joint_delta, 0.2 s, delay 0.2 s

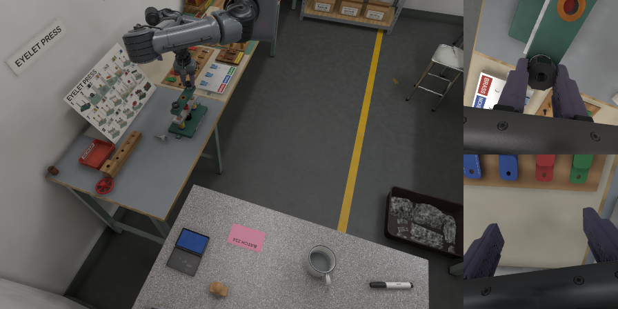R joints 18 -7 -7 91 -13 -111 21, 516 -138 934, 0 0 -100, 0 100 0, 94. L joints 97 36 -116 136 -70 -11 97, 295 160 992, -1 0 -100, 100 1 -1, 31. Torso joints 514. Base. Camera -63 1172 1919, 9 -55 -83, -99 -12 -4

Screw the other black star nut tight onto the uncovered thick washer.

R501500500499500500500500 L502503498500505498341492 B500500500
